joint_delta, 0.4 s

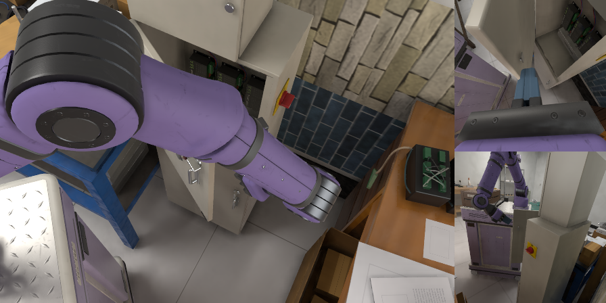R joints 101 48 -2 95 -137 -80 22, 230 -650 1011, 75 32 -58, 45 -89 9, 0. Camera -93 -480 1726, 43 -18 -88, -31 -95 5

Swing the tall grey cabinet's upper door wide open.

R456486527471384427456500
